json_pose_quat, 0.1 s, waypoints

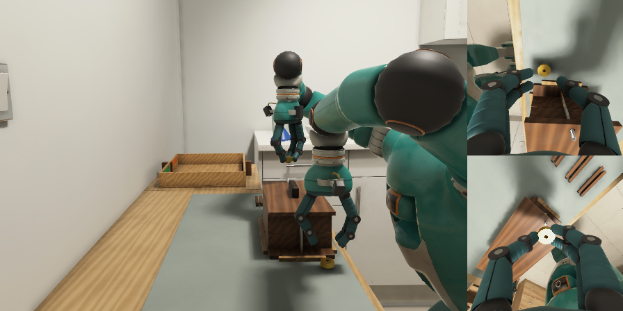R 389 -168 1011, 0 0 -100, -71 -70 0, 17, tips 0 -18 145, 12 17 146, -12 16 146. L 347 139 902, 0 0 -100, 100 1 0, 36, tips 0 27 145, 12 -26 147, -12 -27 146. Base. Camera 512 904 1197, 2 -99 -17, -100 -1 -2
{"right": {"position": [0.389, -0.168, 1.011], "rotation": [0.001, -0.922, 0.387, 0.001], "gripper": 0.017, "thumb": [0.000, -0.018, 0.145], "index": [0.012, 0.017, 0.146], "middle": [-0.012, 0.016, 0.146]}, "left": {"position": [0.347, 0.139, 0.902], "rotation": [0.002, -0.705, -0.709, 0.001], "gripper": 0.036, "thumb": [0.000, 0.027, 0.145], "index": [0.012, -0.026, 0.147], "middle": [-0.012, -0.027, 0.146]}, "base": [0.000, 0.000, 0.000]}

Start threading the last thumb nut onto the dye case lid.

{"right": {"position": [0.389, -0.166, 0.995], "rotation": [-0.002, -0.956, 0.293, -0.002], "gripper": 0.003, "thumb": [0.000, -0.005, 0.140], "index": [0.012, 0.006, 0.142], "middle": [-0.012, 0.005, 0.142]}, "left": {"position": [0.348, 0.138, 0.884], "gripper": 0.033, "thumb": [0.000, 0.024, 0.144], "index": [0.012, -0.023, 0.146], "middle": [-0.012, -0.024, 0.146]}}
